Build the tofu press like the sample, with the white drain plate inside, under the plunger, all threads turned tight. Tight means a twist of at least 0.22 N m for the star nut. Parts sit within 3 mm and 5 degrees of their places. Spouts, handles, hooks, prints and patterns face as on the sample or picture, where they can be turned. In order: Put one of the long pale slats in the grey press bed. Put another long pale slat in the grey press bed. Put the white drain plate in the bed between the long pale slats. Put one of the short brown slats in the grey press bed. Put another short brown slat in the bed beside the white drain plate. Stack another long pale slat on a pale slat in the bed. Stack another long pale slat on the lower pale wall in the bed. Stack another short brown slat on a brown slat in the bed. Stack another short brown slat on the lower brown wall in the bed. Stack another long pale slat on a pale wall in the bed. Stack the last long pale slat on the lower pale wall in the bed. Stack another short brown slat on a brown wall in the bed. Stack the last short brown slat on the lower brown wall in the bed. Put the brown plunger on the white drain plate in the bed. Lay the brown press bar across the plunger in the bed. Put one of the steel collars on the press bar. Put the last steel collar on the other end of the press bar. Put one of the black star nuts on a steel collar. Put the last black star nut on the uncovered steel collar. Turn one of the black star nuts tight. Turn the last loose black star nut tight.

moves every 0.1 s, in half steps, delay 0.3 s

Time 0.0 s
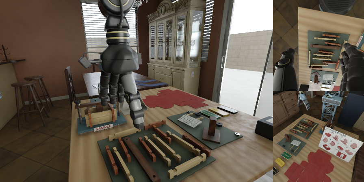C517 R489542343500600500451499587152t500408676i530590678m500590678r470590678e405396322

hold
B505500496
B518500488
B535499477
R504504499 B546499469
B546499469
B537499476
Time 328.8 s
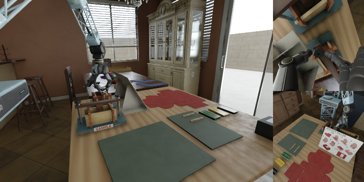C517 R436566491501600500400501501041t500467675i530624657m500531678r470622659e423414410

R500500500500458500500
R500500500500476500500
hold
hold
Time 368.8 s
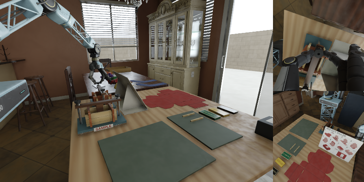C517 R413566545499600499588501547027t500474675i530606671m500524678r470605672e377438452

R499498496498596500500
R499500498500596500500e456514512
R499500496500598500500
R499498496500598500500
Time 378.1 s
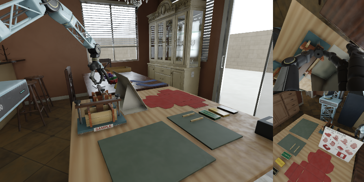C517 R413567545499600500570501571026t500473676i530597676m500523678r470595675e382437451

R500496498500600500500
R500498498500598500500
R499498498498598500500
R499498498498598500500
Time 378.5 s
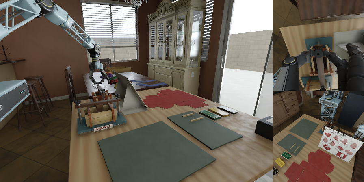C517 R413567545499600500599501516026t500473676i530597676m500523678r470595675e375438452

R499498498500596500500
R498498500500596500500
R498498500500596500500
R498498500500596500500
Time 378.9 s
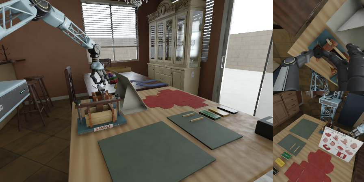C517 R413567545500600500581500442026t500473676i530597676m500523678r470595675e366441455

R498498500500596500500e461518509
R498498500500592500500
R498498500500572500500
R500498500500552500500
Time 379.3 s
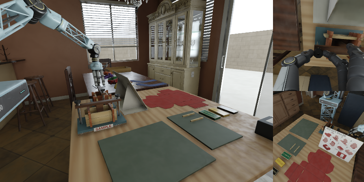C517 R413567545499600500526500403026t500473676i530597676m500523678r470595675e359445457

R500498500500542500500
R500498502500536500500
R500496500500522500500
hold
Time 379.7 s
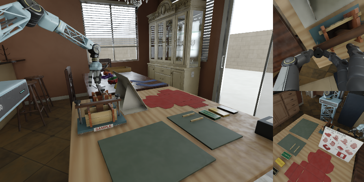C517 R413567545500600500482500402026t500473676i530597676m500523678r470595675e355447458

hold
R500498500502496500500t500508498m500487496r500499501
R500498502502492500500t500502499m500496499r500500501
R498496500500490500500t500499500m500501500r500500499
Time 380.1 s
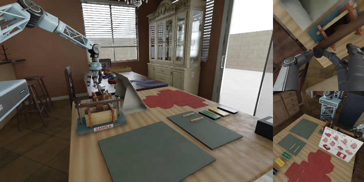C517 R413567545500600499473499404026t500473675i530597676m500523678r470595675e354448458

R498498500500482500500r500500499
R500498500500464500500t500499500
R502500499500442500500t500499500m500500499r500501500
R502500499500422500500t500496500i500502499m500503500r500502499
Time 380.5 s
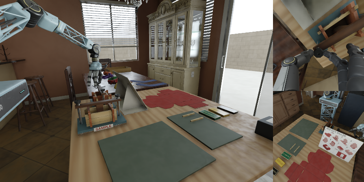C517 R413566545499600500480500402030t500472676i530597676m500525679r470595676e355447458

R500500500502410500500t500492500i500511494m500507499r500512494e525484492
R500498500502404500500t500492500i500516490m500507499r500519490
R500498498500402500500t500496500i500516490m500505499r500517490
R500498498500402500500t500501500i500514490m500501500r500517489
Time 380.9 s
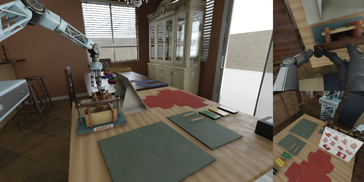C517 R413566545499600500530500405036t500469676i530600674m500528679r470598674e360444457

R500500498500404500500t500502500i500513490r500512491
R500500500500404500500r500509493
R500498500500404502500i500506495m500499500
R500500500500404502500r500503497
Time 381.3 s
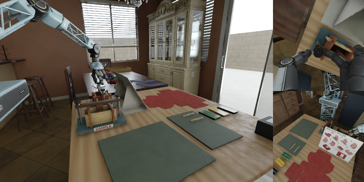C517 R413567545499600500584500446043t500466676i530618662m500532678r470621661e367441455

R500500500500402502500r500504496
R500498500502400500500e531492491
R502498499502400500500
R500498498500400500500r500505496
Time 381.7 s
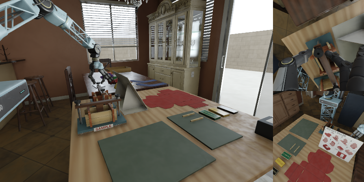C517 R413567545499600499599501512042t500466676i530625657m500532678r470622660e374439453

R500500500500400500500
R500500500500400502500r500503497
R500500498500400502500
R500498498500400500500
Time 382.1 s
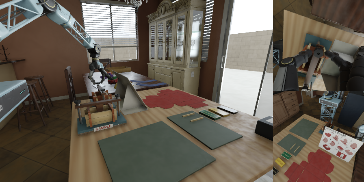C517 R413566545500600499566501575042t500466676i530625657m500532678r470624657e381438451

R500500500500400500500
R500500500500398500500
R502500500500398502500
R500498498500400502500
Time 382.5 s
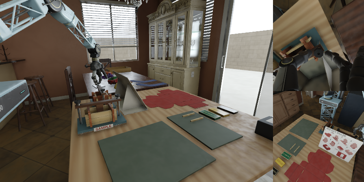C517 R413566545500600499501501600042t500466676i530625657m500532678r470625657e389437449

R500498498500400500500
R500500498500400500500e531502493
R500500500500400500500
R500500500500400502500
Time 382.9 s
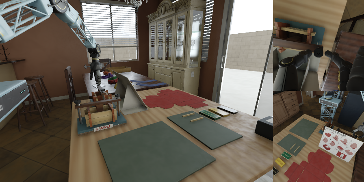C517 R413566545500600499434501575042t500466676i530625657m500532678r470625656e398438447

R500502500500400502500
R502500500500402500500
R500500500500404500500
R500498498500422500500
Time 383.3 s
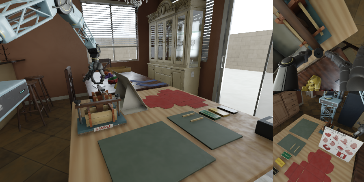C517 R413566545500600499401500513042t500466676i530624657m500531678r470625656e405439445

R500500498500442500500
R498500500500456500500
R498500500500462502500
R500500500500476502500
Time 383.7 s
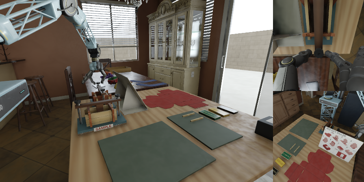C517 R413566545501600499409500458042t500466676i530624657m500531678r470625656e411441444

R500498500500490500500
hold
hold
R502500499
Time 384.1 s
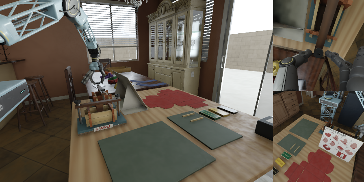C517 R413566545500600499419500441042t500466676i530624657m500531678r470625656e413442443

hold
hold
R500500498
hold
hold
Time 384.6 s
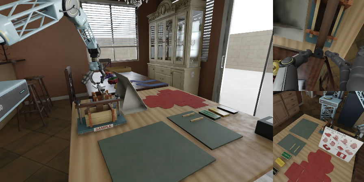C517 R413566545500600499419500442042t500466676i530624657m500531678r470625656e413442443

hold
R500498498500502500500t500503500m500497500
R500498498500504500500t500505500m500495500
R500498500500506500500
R500500500500508500500t500505500m500495500
R500500500500514500500t500505500m500495500
R500498500502524500500t500505500
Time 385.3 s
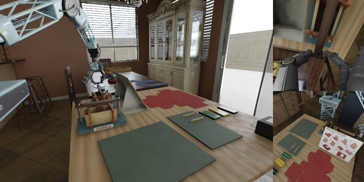C517 R413566545500600499417500444035t500470676i530624657m500528678r470625656e413441443

R500498500502542500500t500505500m500501500
R500500500500560500500t500502500m500496499r500499501
R500500500500578500500t500505498i500497502m500488496r500495505
R500500498500590500500t500509497i500493506m500481494r500493506
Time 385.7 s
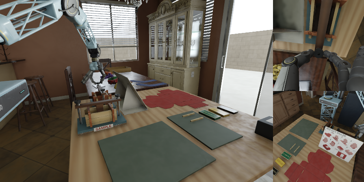C517 R413566545500600500409500459029t500474676i530624657m500526679r470625656e411440443

R500500498500596498500t500510496i500492507m500480493r500493506
R500498500500596498500t500511496i500492506r500492506
R500498500500598498500i500492506r500492506e454490509
R500498500502598500500i500492506r500492506
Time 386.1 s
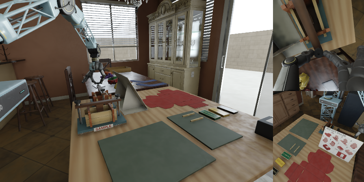C517 R413566545500600499402500519027t500475676i530619662m500525678r470619662e405439445

R500498500502600500500i500492505r500492505
R502498500500600498500i500492505r500492505
R502498500500602498500i500496503r500492505
R502498500500602498500i500495503r500492505
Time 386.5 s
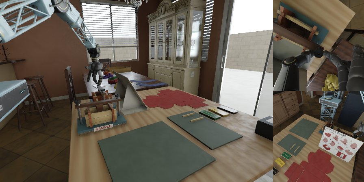C517 R413567545500600500437500578027t500475676i530610669m500524678r470610668e397437447

R502498499500602500500
R502498499500600500500i500499500m500482494r500496502
R502498499500600498500i500499500e456502512
R502498499500600498500i500498501
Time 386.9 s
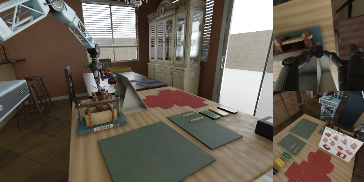C517 R413567545501600499496501600027t500474676i530604672m500524678r470602673e390437449

R502498499500602498500i500496502r500498500
R502498499502602500500
R502498499502602500500i500497501r500497501
R502498499500600498500t500512496r500497501
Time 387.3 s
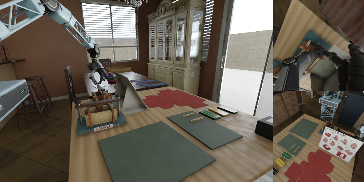C517 R413567545500600499569501572027t500474676i530601674m500524678r470599675e380438451

R502498499499600498500i500497501
R500498498500598498500i500497501e458512510
R500498498500598500500
R500498498500596500500
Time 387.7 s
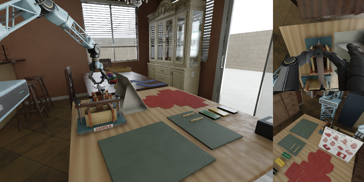C517 R413567545500600499600500508026t500474676i530598675m500524678r470595676e373439453

R502500499500596500500
R500498498500596498500
R500498498500598498500
R500498498500598498500e460518511
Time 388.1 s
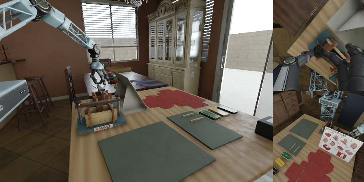C517 R413567545499600499587500450026t500474676i530595676m500524678r470595676e368441455

R500498498500596500500
R500498498500594500500
R500498498500576500500
R500498498500552498500
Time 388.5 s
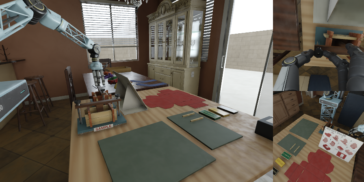C517 R413567545500600499526499404026t500474676i530595676m500524678r470595676e359445457

R500498498500538500500
R500498498500532500500
R500498498500522500500
hold
